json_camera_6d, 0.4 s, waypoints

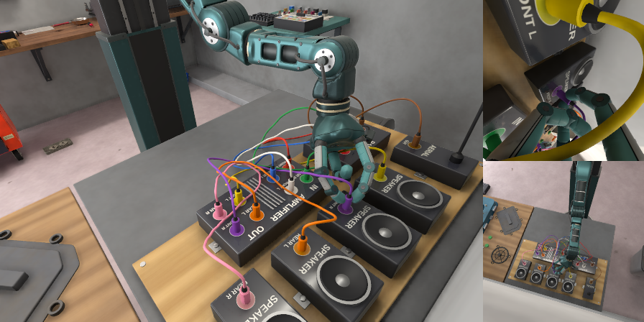R 184 62 487, 8 96 -26, -8 -26 -96, 20, tips 0 29 105, 11 7 151, -11 7 150. Base. Camera 436, -8 -79 -61
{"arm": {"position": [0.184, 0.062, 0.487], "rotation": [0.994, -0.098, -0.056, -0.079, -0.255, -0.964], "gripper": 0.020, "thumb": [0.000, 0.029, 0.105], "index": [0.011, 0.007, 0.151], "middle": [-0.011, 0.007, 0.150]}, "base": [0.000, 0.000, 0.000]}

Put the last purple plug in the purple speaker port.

{"arm": {"position": [0.183, 0.067, 0.496], "rotation": [0.994, -0.091, -0.051, -0.072, -0.240, -0.968], "gripper": 0.005, "thumb": [0.000, 0.029, 0.105], "index": [-0.006, -0.003, 0.140], "middle": [0.002, -0.001, 0.142]}, "base": [0.000, 0.000, 0.000]}
